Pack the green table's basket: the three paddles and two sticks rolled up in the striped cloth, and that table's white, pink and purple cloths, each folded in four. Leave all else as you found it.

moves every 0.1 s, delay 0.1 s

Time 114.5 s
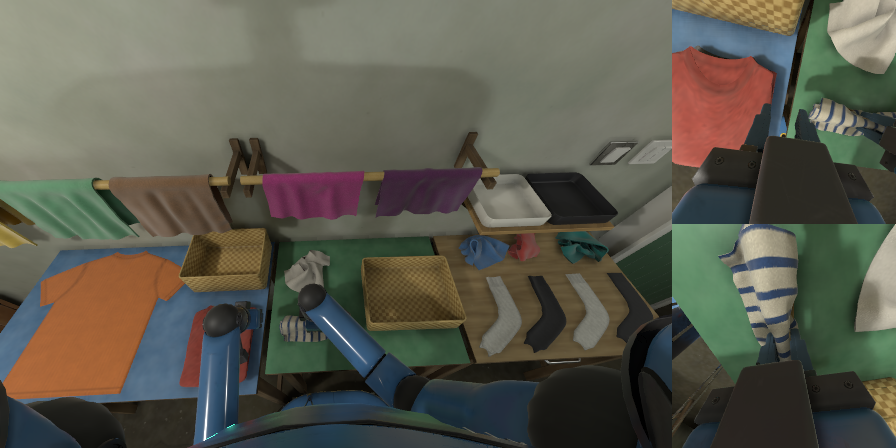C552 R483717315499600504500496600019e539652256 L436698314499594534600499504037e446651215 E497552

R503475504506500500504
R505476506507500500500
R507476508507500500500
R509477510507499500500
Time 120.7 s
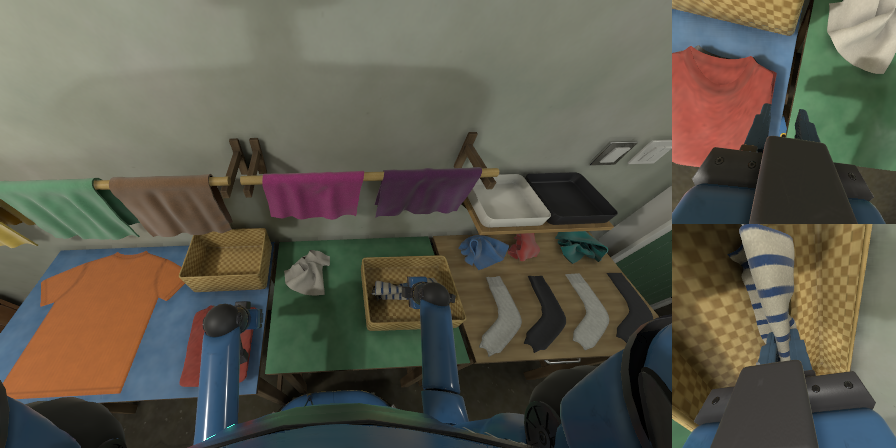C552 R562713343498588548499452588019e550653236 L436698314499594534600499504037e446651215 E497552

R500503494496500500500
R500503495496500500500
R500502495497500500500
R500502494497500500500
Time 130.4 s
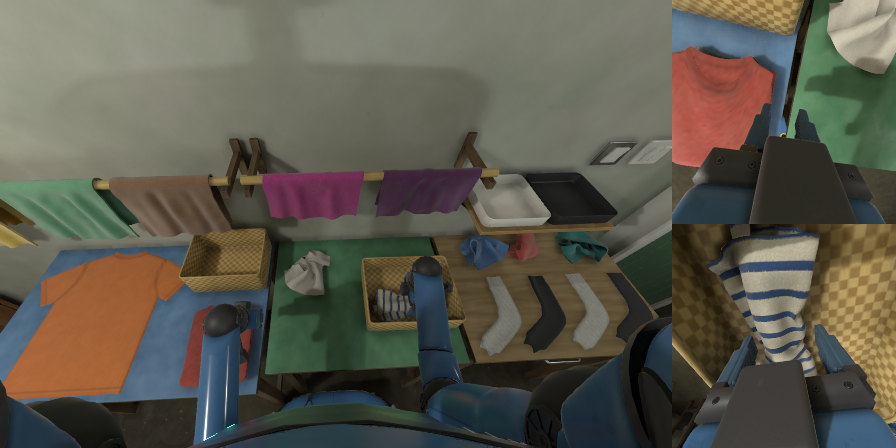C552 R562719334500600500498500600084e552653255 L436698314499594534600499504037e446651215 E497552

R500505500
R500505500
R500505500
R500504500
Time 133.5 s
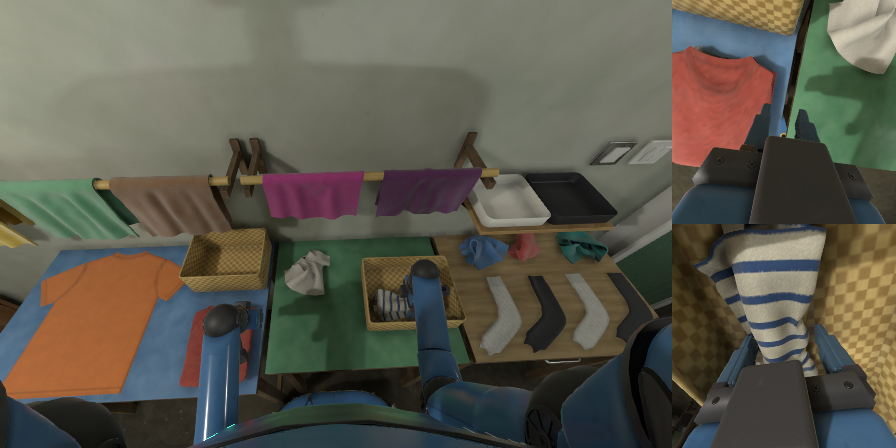C552 R563723334500600500498500600084e552653255 L436698314499594534600499504037e446651215 E497552

R500499500
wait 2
R500499500501500500497
hold
R500500500500500500496
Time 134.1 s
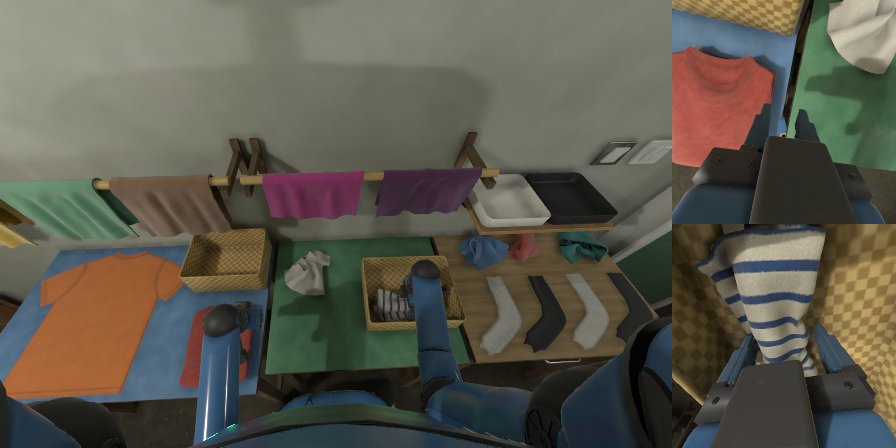C552 R563723334500600501498499600083e552653255 L436698314499594534600499504037e446651215 E497552

R500500500500500500497
hold
R500500500500500500497
hold
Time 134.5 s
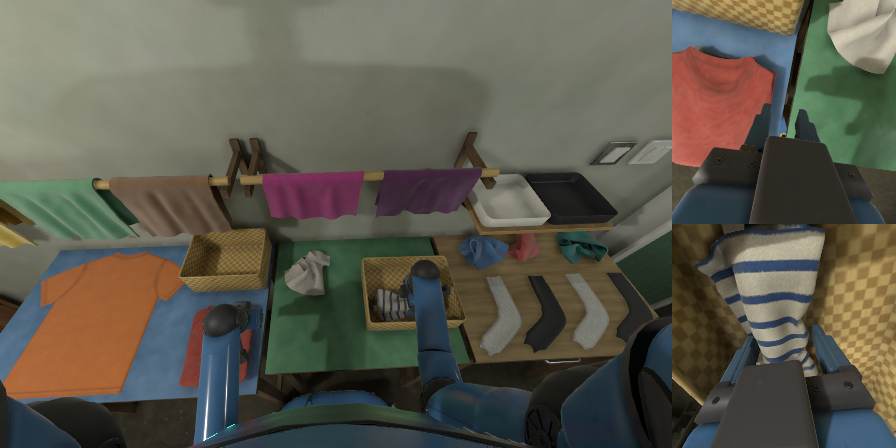C552 R563723334500600501498499600074e552653255 L436698314499594534600499504037e446651215 E497552

R500500500500500500497
hold
R500499500500500500497
hold
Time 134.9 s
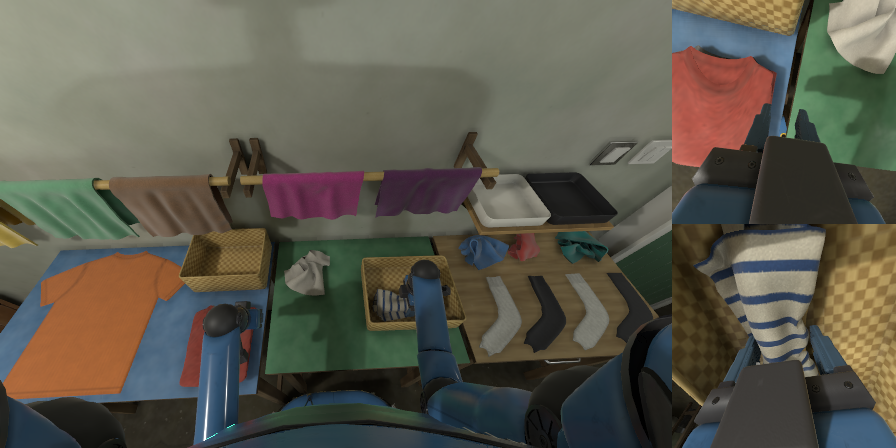C552 R563723334500600500498500600068e552653255 L436698314499594534600499504037e446651215 E497552

R500500499500500500497
hold
R500500500500500500497
hold
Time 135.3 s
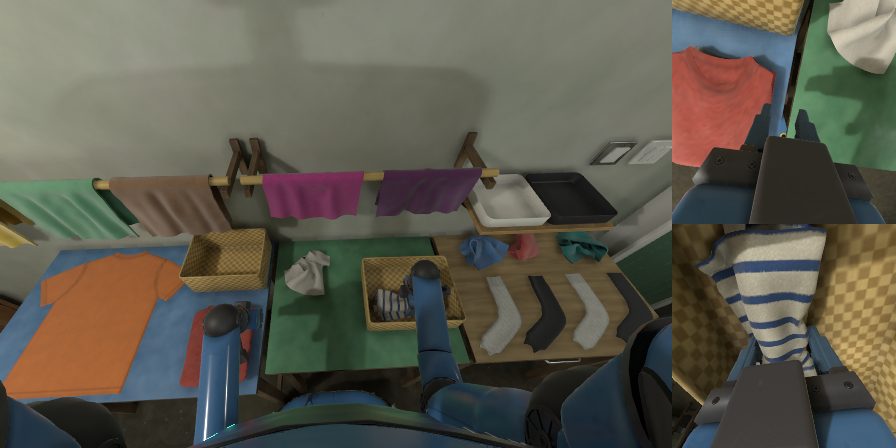C552 R563723333500600500498500600065e552653255 L436698314499594534600499504037e446651215 E497552

R500500500500500500497
hold
R500500500500500500497
hold
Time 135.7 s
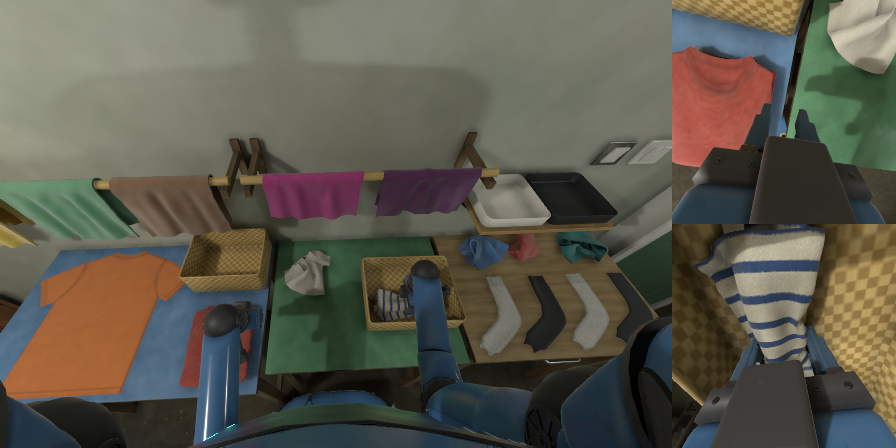C552 R563723334500600500498500600057e552653255 L436698314499594534600499504037e446651215 E497552

R500499500500500500497
hold
R500500500500500500497
hold
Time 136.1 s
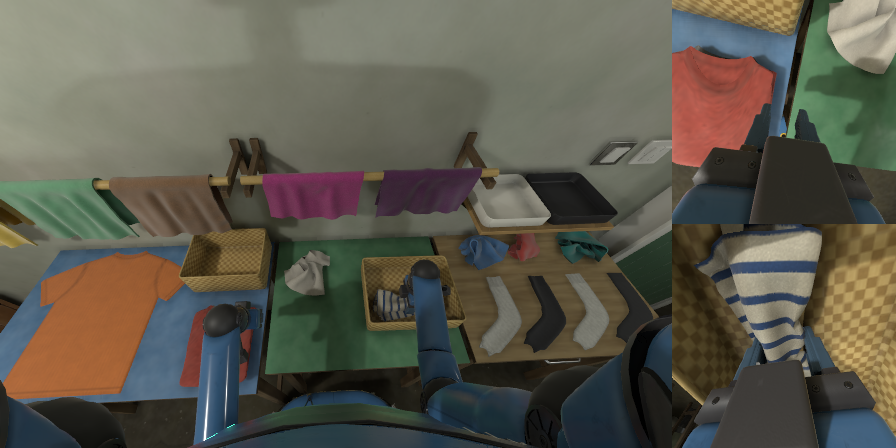C552 R563723334500600500498500600051e552653255 L436698314499594534600499504037e446651215 E497552

R500500499500500500497
hold
R500500500500500500497
hold
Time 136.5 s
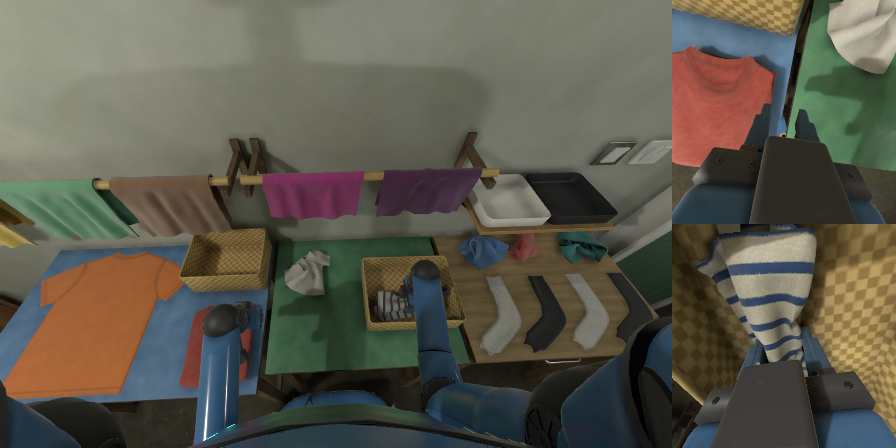C552 R563723333500600501498499600048e552653255 L436698314499594534600499504037e446651215 E497552

R500500500500500500497
hold
R500500500500500500497
hold
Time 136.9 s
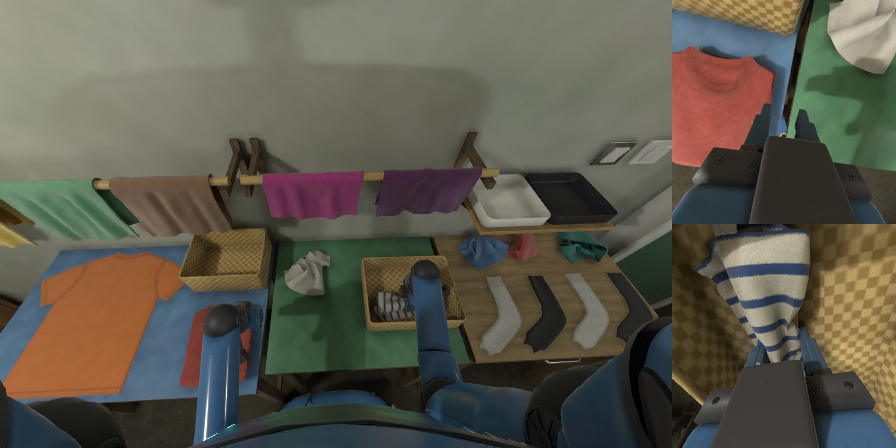C552 R563723334500600501498499600040e552653255 L436698314499594534600499504037e446651215 E497552

R500500500500500500497
hold
hold
R500500499500500500497
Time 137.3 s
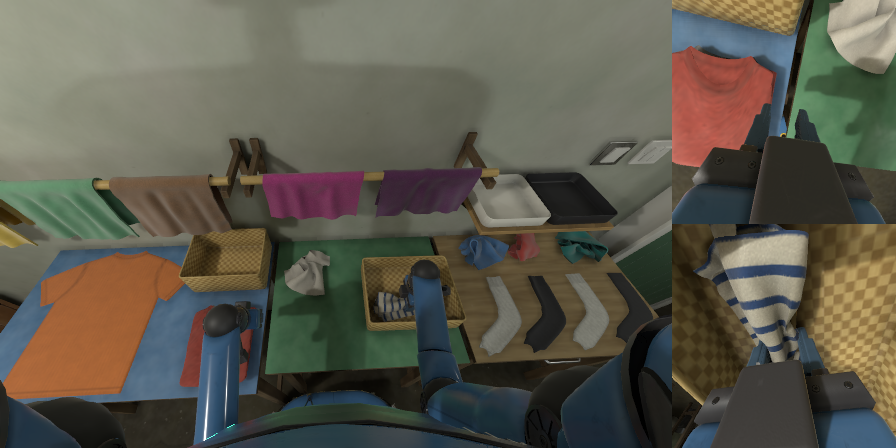C552 R563723334500600501498499600038e552653255 L436698314499594534600499504037e446651215 E497552

hold
hold
R500500501500500500497
hold
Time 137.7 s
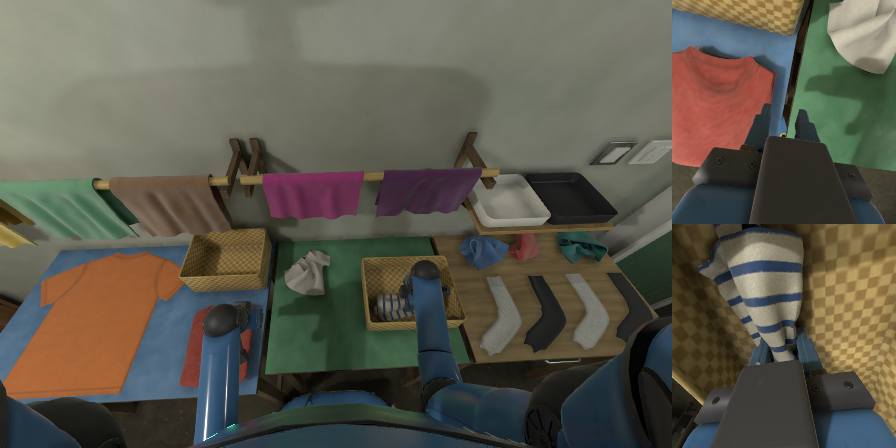C552 R563723333500600501498499600033e552653255 L436698314499594534600499504037e446651215 E497552

R500500500500500500497
hold
hold
hold
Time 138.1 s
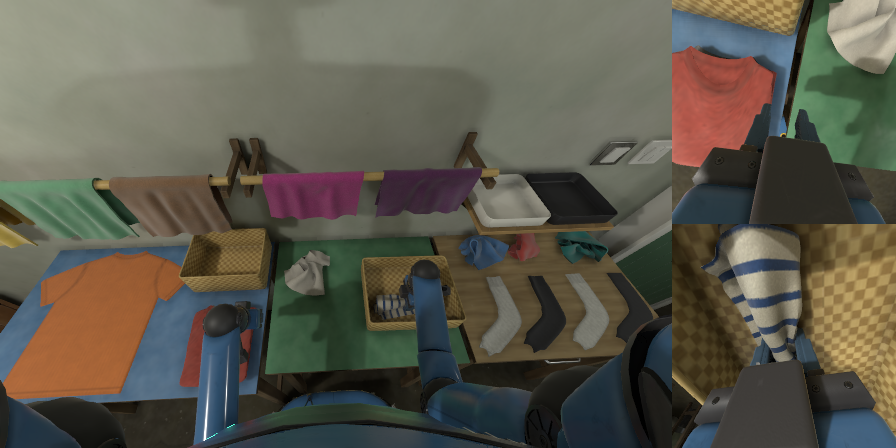C552 R563723334500600501498499600032e552653255 L436698314499594534600499504037e446651215 E497552

hold
hold
hold
hold
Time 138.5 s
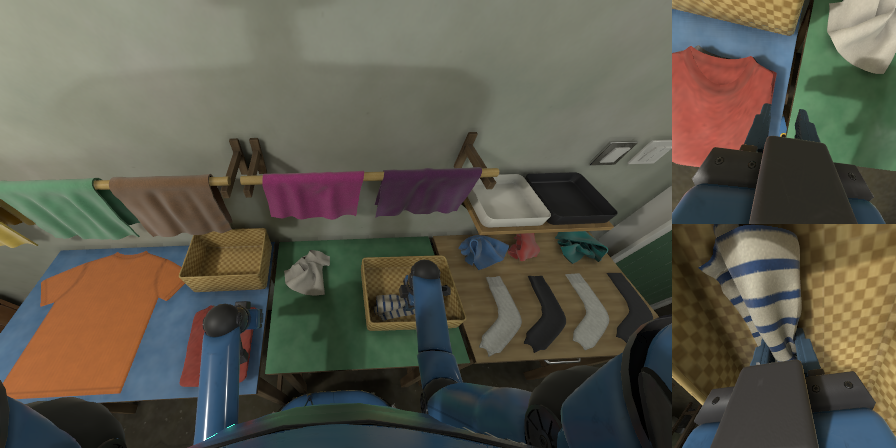C552 R563723334500600501498499600032e552653255 L436698314499594534600499504037e446651215 E497552

hold
hold
hold
hold
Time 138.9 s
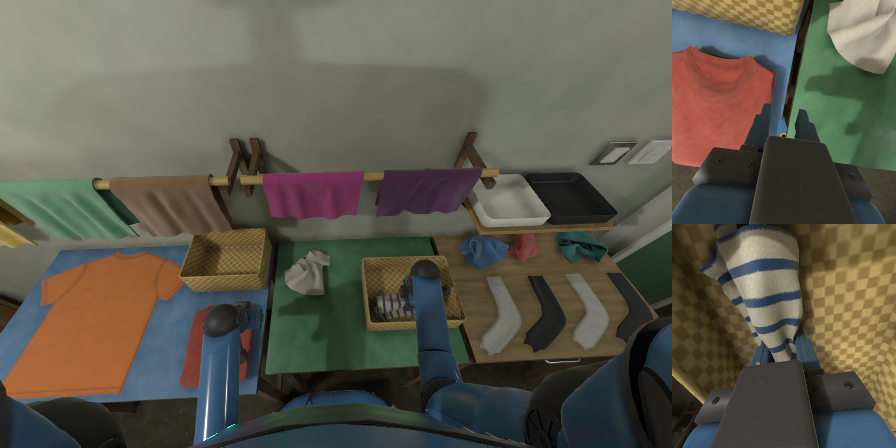C552 R563723334500600500498500600032e552653255 L436698314499594534600499504037e446651216 E497552

hold
hold
R500492500501500500500
R500483501502501500500
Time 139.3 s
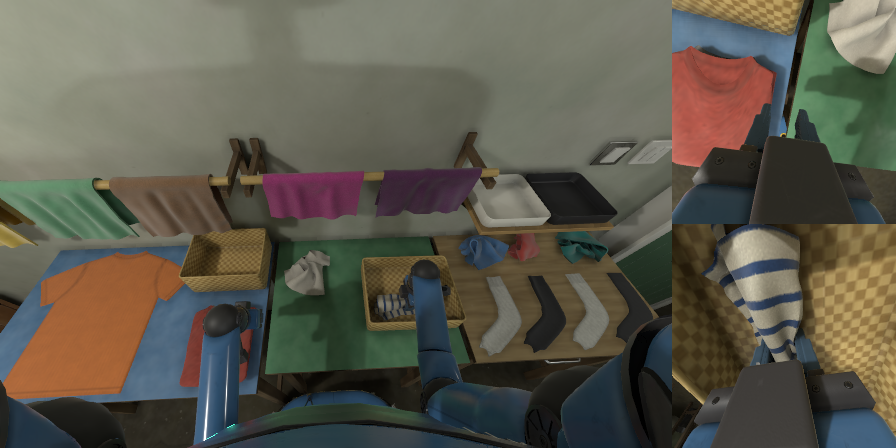C552 R563723334500600500498500600032e552653255 L436698314499594534600499504037e446651215 E497552

R500477501503501500500
R500474500503500500497
R500474499503501500500
R499476500503502500500
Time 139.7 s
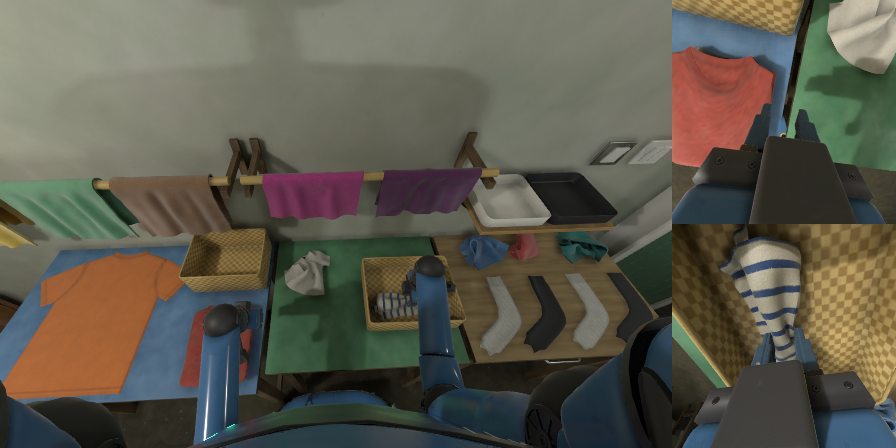C552 R563712334500600505499495600030e552653252 L436698314499594534600499504037e446651215 E497552

R498479501502504501497
R497484501501504501500
R498493500500502500497
hold
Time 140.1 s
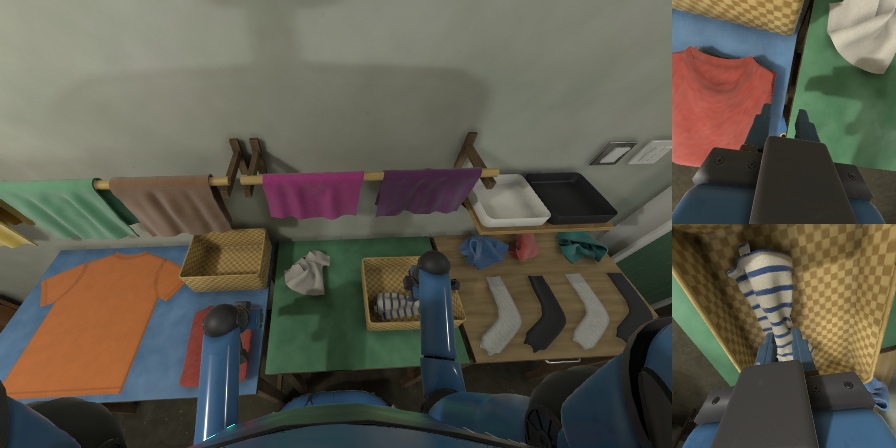C552 R562704334500600508504492600021e552653250 L436698314499594534600499504037e446651215 E497552

R500500500500500500497
hold
R500499500500500500497
hold
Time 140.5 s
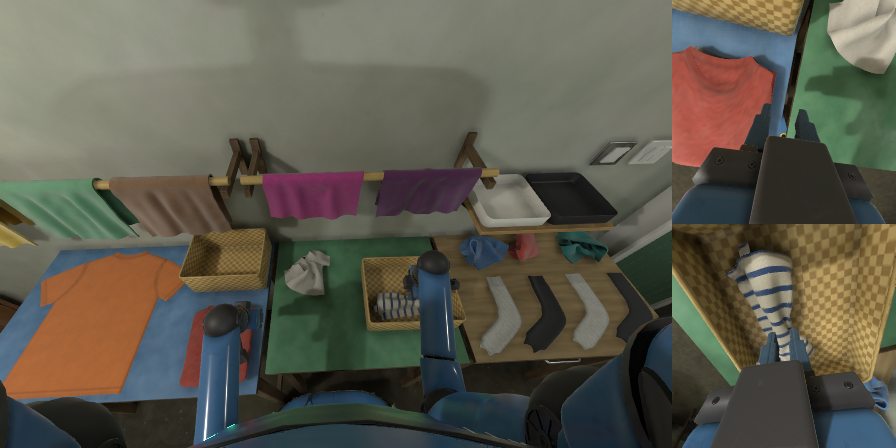C552 R562704334500600508504492600018e552653250 L436698314499594534600499504037e446651215 E497552

R500500500500500500497
hold
R500500500500500500497
hold
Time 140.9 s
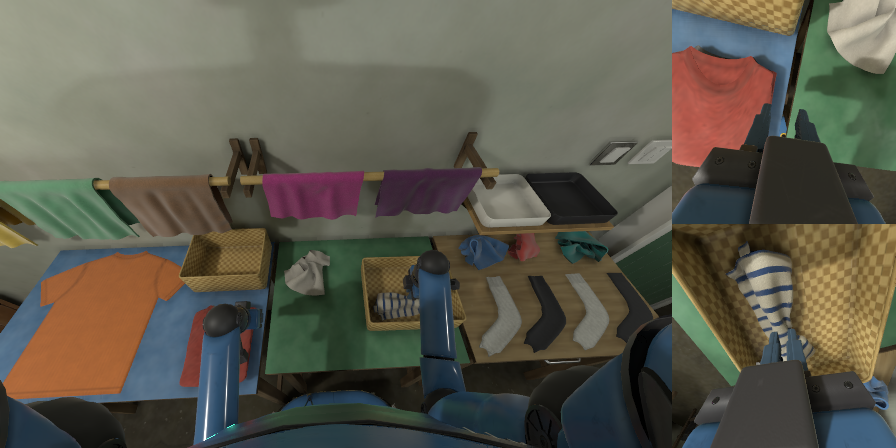C552 R562704334500600508504492600008e552653250 L436698314499594534600499504037e446651215 E497552

R500500500500500500497
hold
R500500500500500500521
R500500500499499500500
R501501499499498500540
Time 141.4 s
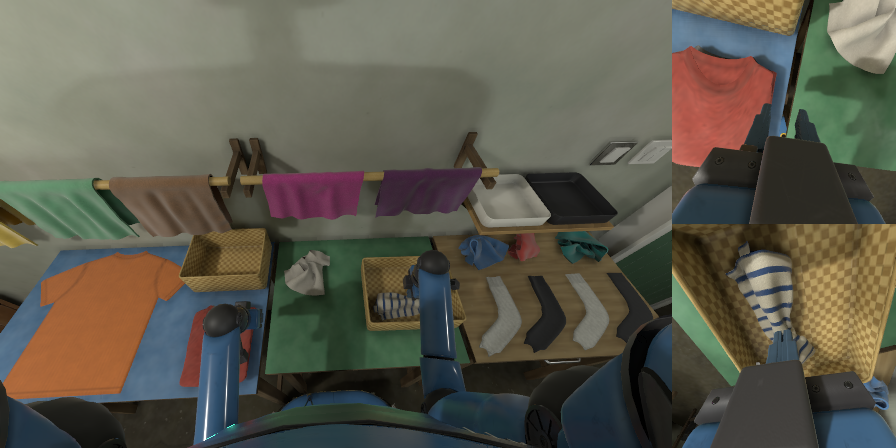C552 R561704334500600508504492600001e552653250 L436698314499594534600499504037e446651215 E497552

R501503499499498500500
R501503499498498500540
R502503500497498500500
R502504500497498500523
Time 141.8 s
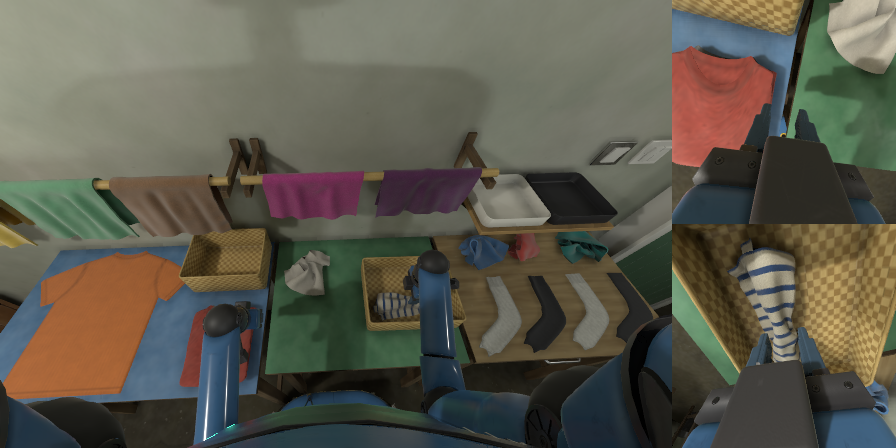C552 R562705334500600505501495600047e552653252 L436698314499594534600499504037e446651215 E497552

R501505500498498500500
R500506500499498500505
R500509500499499499500
R500511500499500499503
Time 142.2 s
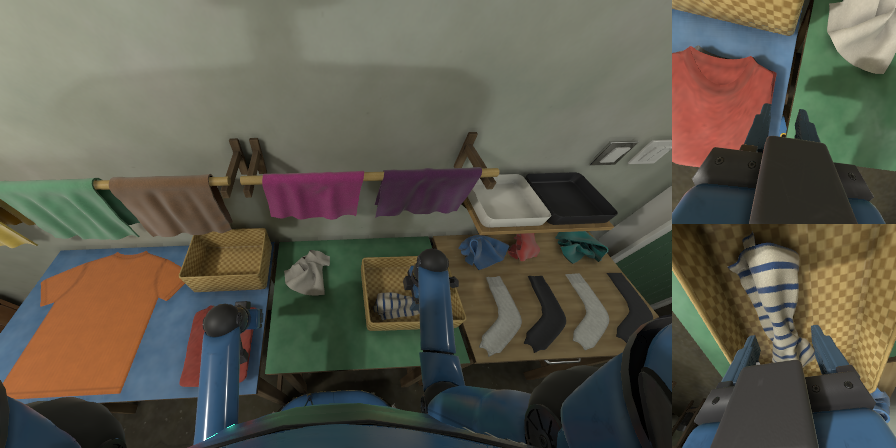C552 R562707333500600502498498600075e552653253 L436698314499594534600499504037e446651215 E497552

R500513499499500500500
R500512500499500500500
R500507500
hold
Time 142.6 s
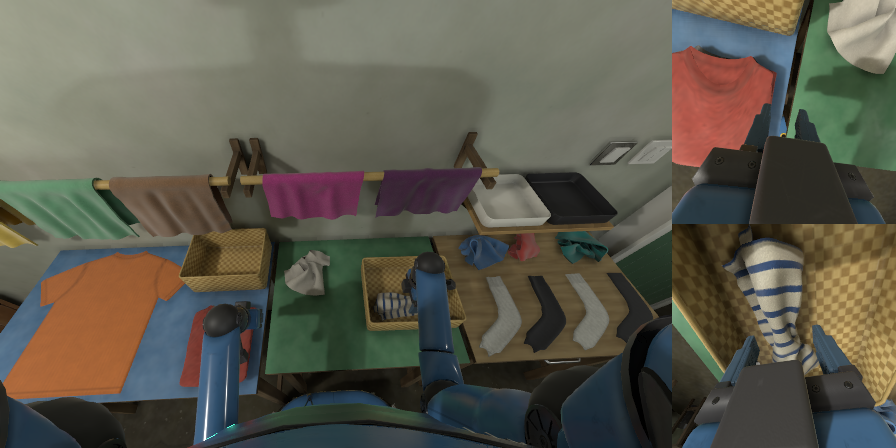C552 R562713333500600500498500600078e552653254 L436698314499594534600499504037e446651215 E497552

hold
hold
R500501500
R500503500
R500505500
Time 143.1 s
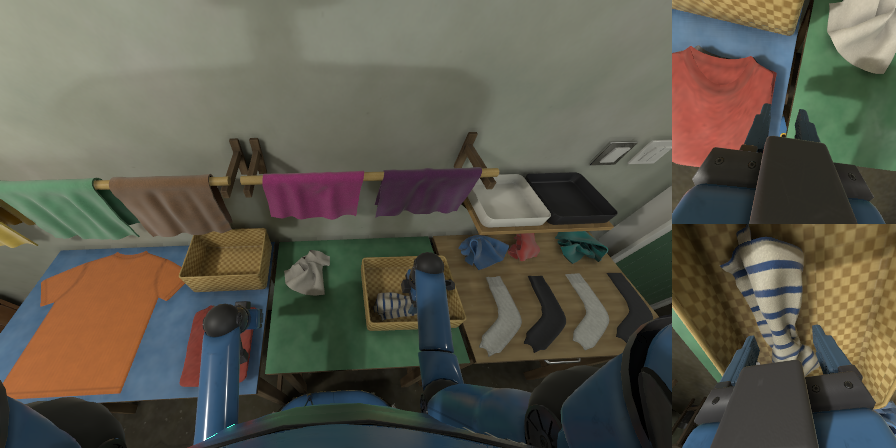C552 R562713334500600500498500600078e552653254 L436698314499594534600499504037e446651215 E497552

R500505500
R500505500
R500505500
R500505500
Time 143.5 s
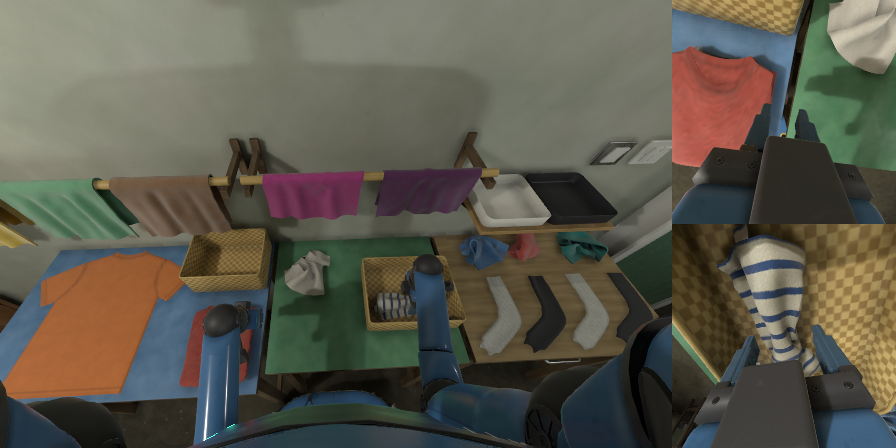C552 R562716334500600500498500600078e552653254 L436698314499594534600499504037e446651215 E497552

R500505500
R500505499
R500505499
R500505500500500501500
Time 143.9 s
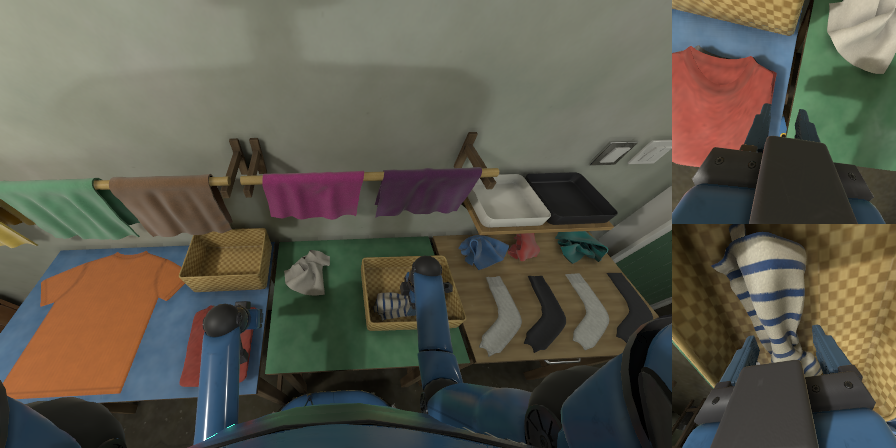C552 R562718333500600500498500600078e552653255 L436698314499594534600499504037e446651215 E497552

R500505500
R500505500
R500505500
R500505500
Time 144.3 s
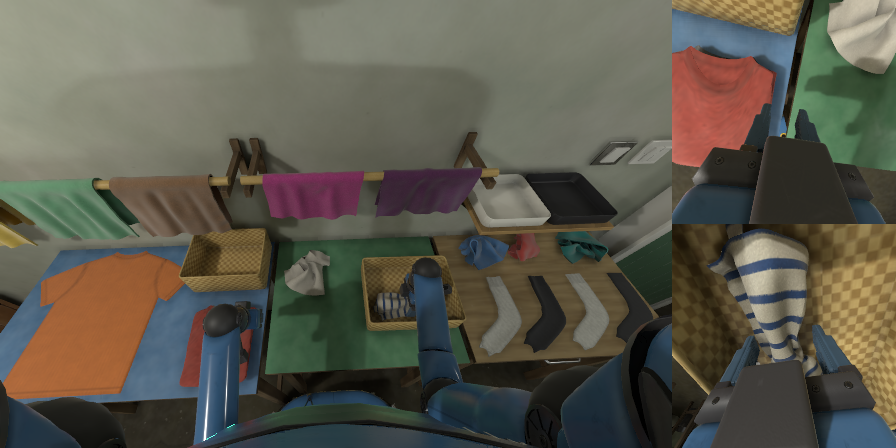C552 R562721333499600500498500600078e552653255 L436698314499594534600499504037e446651215 E497552

R500505500
R500504500
hold
R500500500
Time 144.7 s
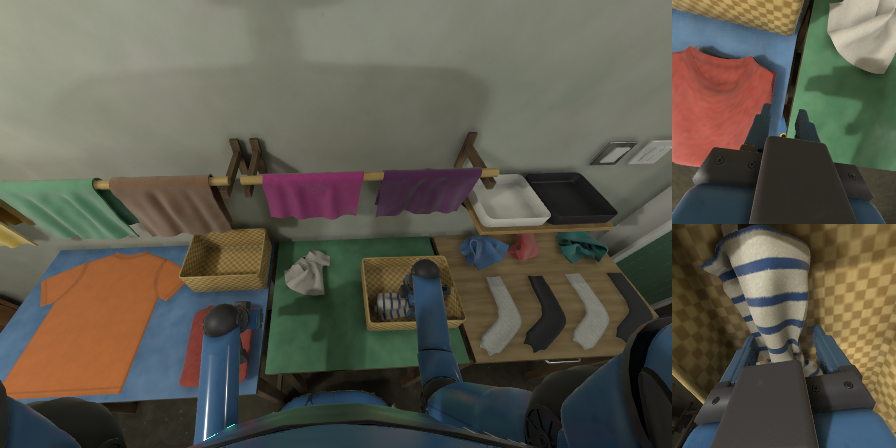C552 R562723333499600500498500600078e552653255 L436698314499594534600499504037e446651215 E497552

hold
hold
R500500500500500500495
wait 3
R500499500500500500495
hold
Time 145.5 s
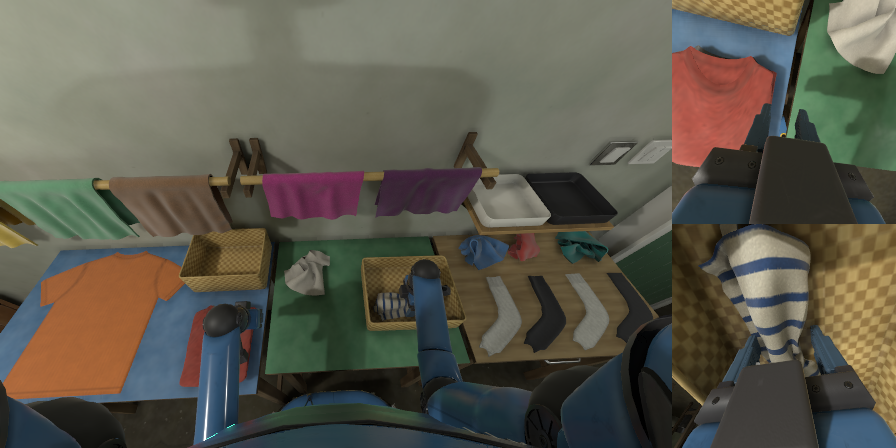C552 R562723334499600500498500600073e552653255 L436698314499594534600499504037e446651215 E497552

R500500500500500500495
hold
R500500500500500500495
hold
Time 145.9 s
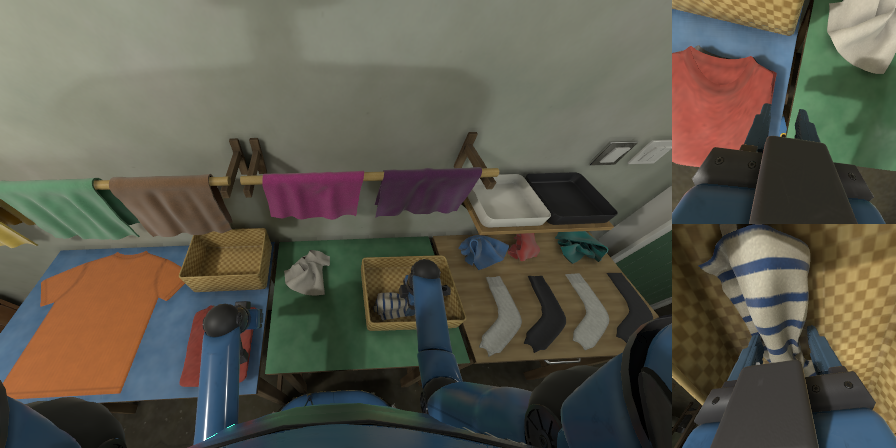C552 R562723334499600500498500600064e552653255 L436698314499594534600499504037e446651215 E497552

R500500500500500500495
hold
R500499499500500500495
hold
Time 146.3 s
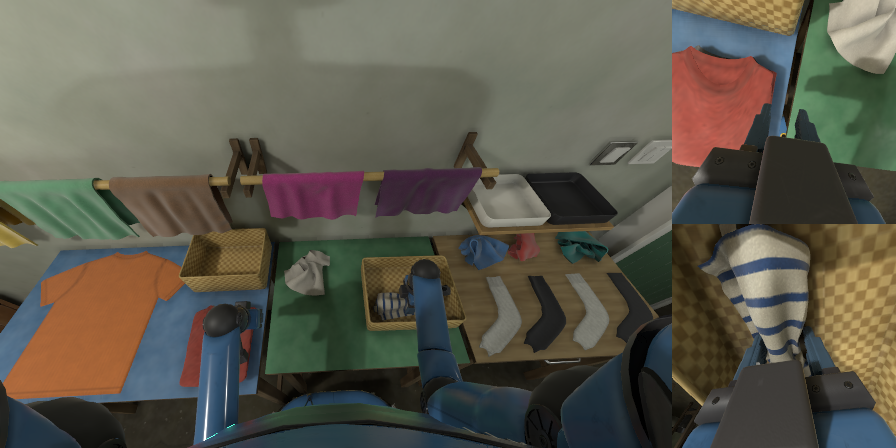C552 R562723334499600500498500600054e552653255 L436698314499594534600499504037e446651215 E497552

R500500500500500500495
hold
R500500500500500500495
hold
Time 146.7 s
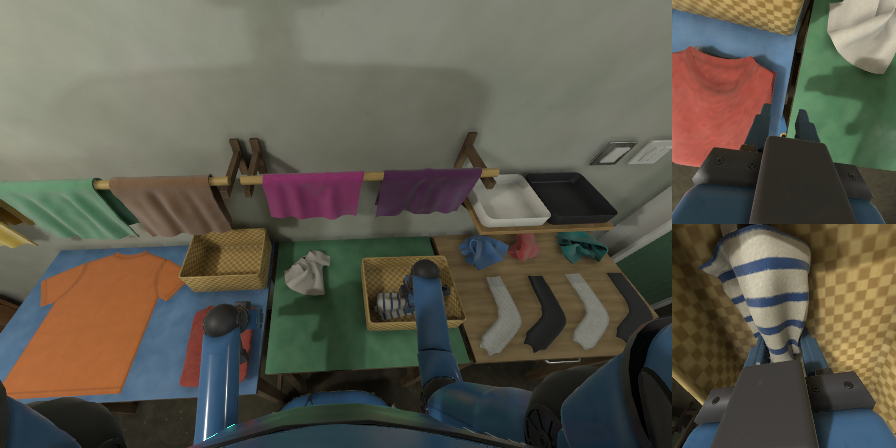C552 R562723334499600500498500600044e552653255 L436698314499594534600499504037e446651215 E497552

R500500500500500500495
hold
R500500500500500500495
hold
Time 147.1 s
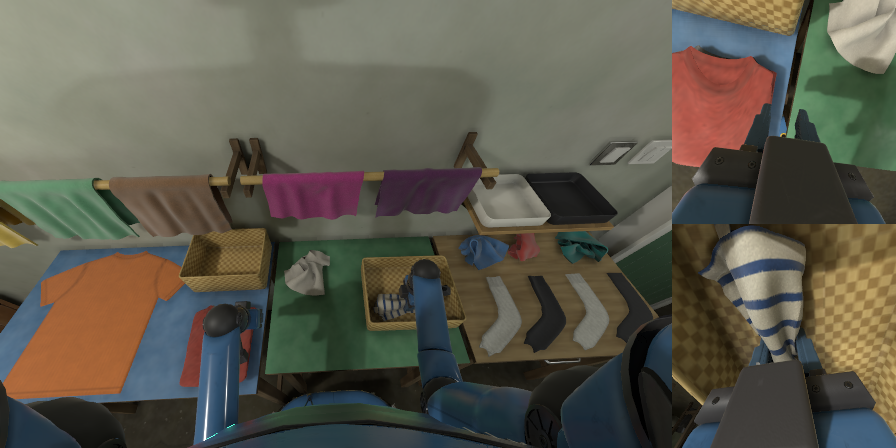C552 R562723334499600500498500600035e552653255 L436698314499594534600499504037e446651215 E497552

R500500500500500500495
hold
R500500500500500500495
hold
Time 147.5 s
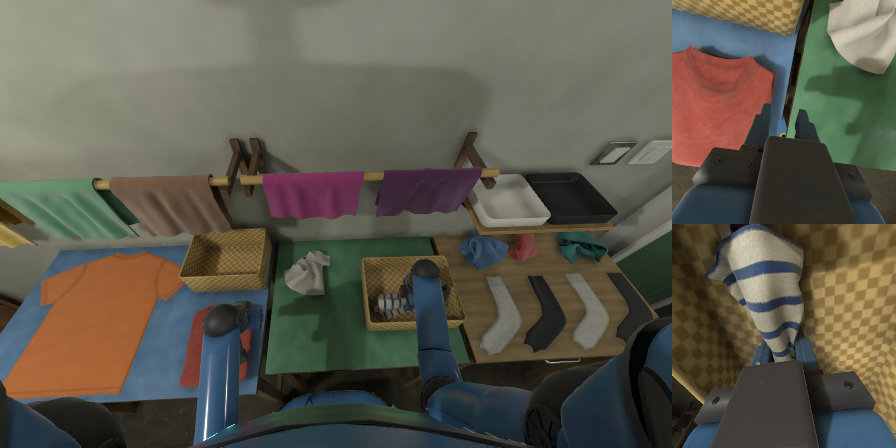C552 R562723334500600500498500600031e553653255 L436698314499594534600499504037e446651215 E497552

R500500500501500500504
hold
hold
hold
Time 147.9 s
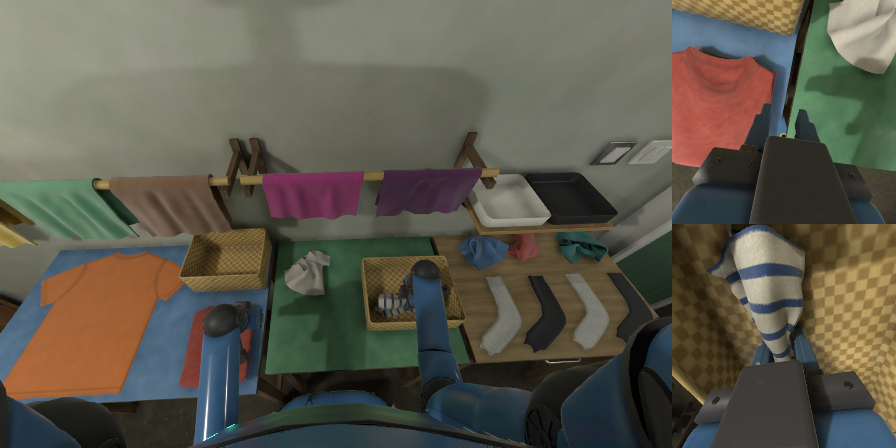C552 R562723333500600500498500600030e552653255 L436698314499594534600499504037e446651215 E497552

hold
hold
R500498500
R500495500
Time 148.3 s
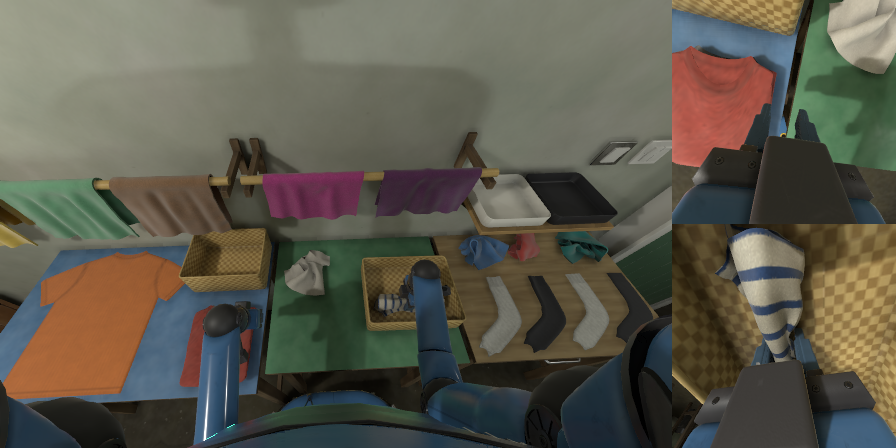C552 R562723334500600500498500600030e552653255 L436698314499594534600499504037e446651215 E497552

R500492500501500500500
R500490500
R500489500501500500500
R500488501
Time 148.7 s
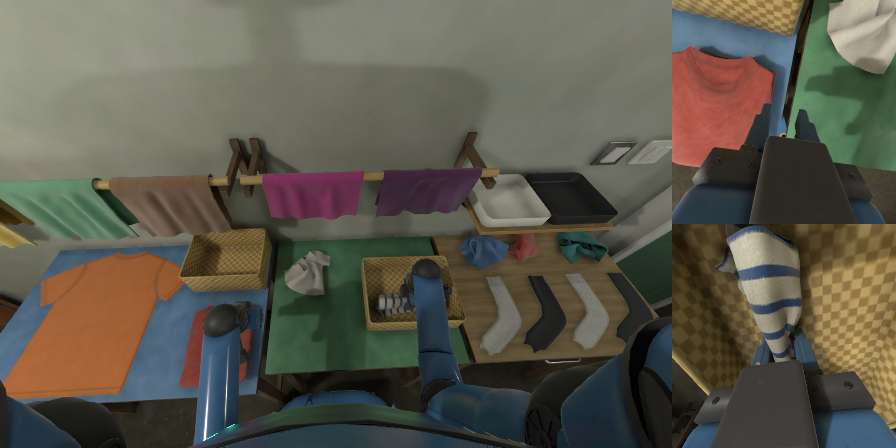C552 R562720333500600501498499600030e552653254 L436698314499594534600499504037e446651215 E497552

R500489501501500500500
R500490501
R500492500501500500500
R500494500
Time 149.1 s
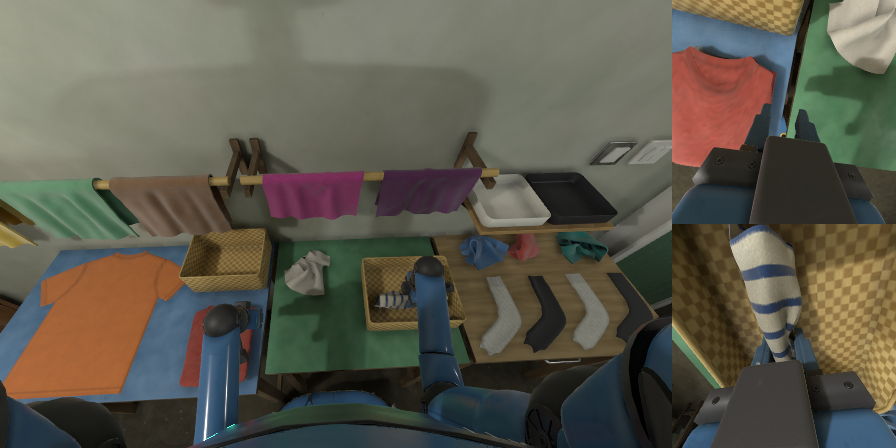C552 R562715334500600502498498600030e552653253 L436698314499594534600499504037e446651215 E497552

hold
hold
R500499500
hold
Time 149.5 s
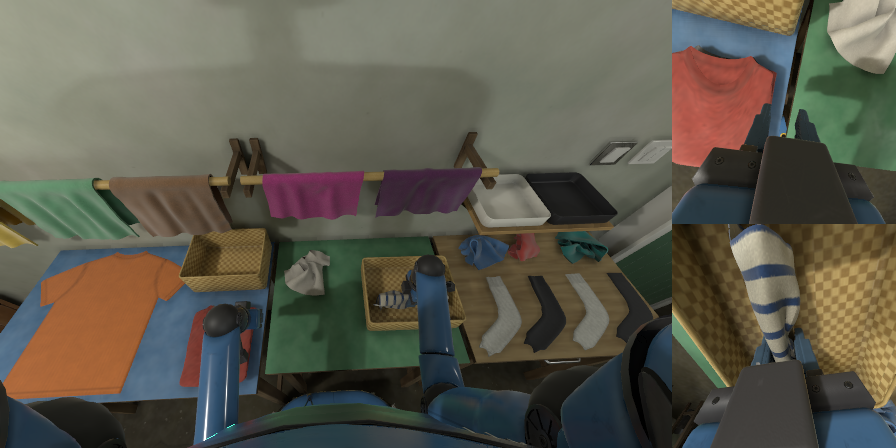C552 R562714334500600503498497600030e552653253 L436698314499594534600499504037e446651215 E497552

hold
hold
hold
hold
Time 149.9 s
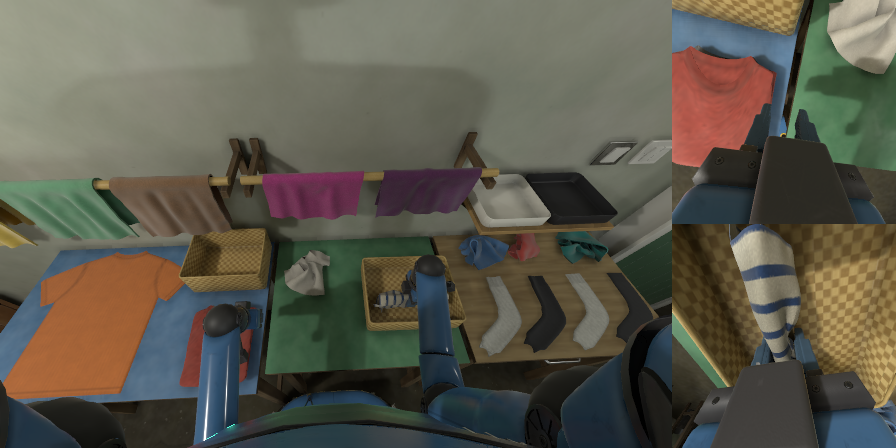C552 R562714334500600503498497600030e552653253 L436698314499594534600499504037e446651215 E497552

hold
hold
hold
hold
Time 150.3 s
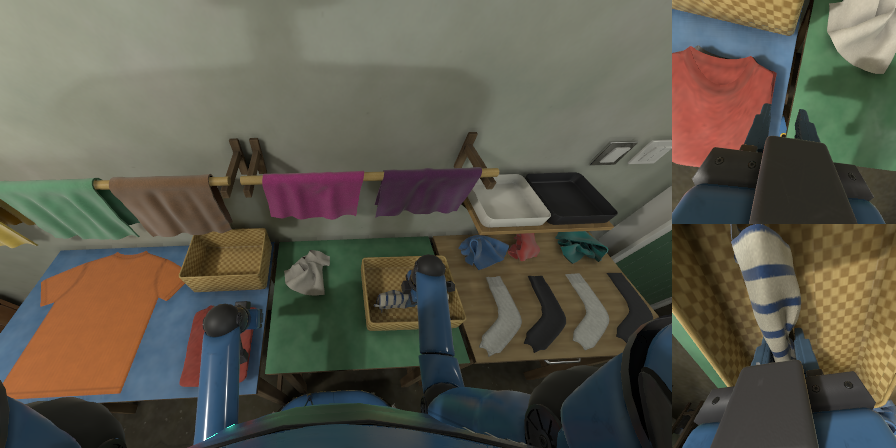C552 R562714334500600503498497600030e552653253 L436698314499594534600499504037e446651215 E497552

hold
R500493501501501500500
R500485501502501500500
R500480500502501500500
